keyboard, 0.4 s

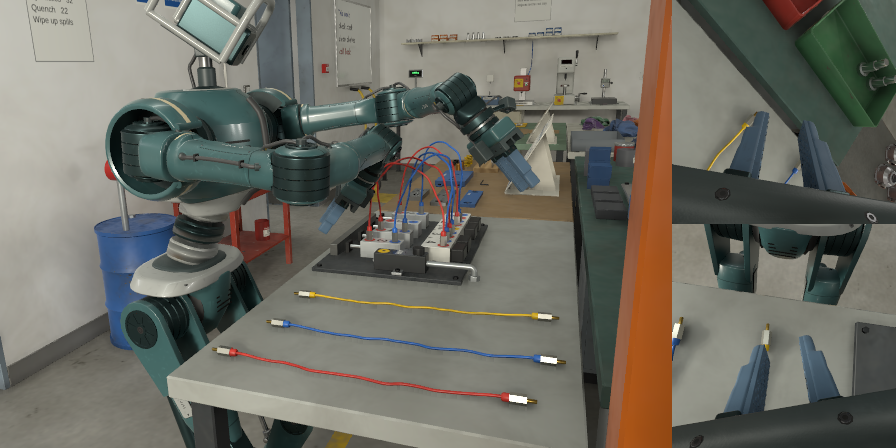R -31 307 1161, -57 80 19, 5 -20 98, 28. L 345 210 1042, 60 77 -20, 18 -37 -91, 28. Base. Camera 469, -1 26 97, 100 3 0

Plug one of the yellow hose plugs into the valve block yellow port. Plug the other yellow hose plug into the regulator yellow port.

R> a12 f51 s13 k5 e10 j16 L> d4 f107 s19 i14 e17 l10
